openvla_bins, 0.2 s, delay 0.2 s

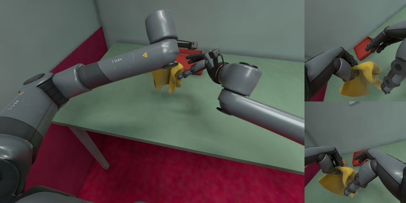R 130 -132 549, -72 7 69, 45 -71 54, 96, tips 16 -10 123, 29 103 124, 6 103 125, -18 103 121. L 66 -158 572, 3 56 83, -20 82 -54, 1, tips 16 -39 122, 24 -55 124, 6 -57 125, -13 -51 121. Base. Head 13 49. Camera 533, 0 -66 -75

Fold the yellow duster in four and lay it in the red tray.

125 128 131 128 128 128 254 128 128 128 128 128 128 128 128 128 128 128 128 128 128 128 128 128 128 0 128 128 128 128 128 128 128 128 128 128 128 128 128 128 128 128 128
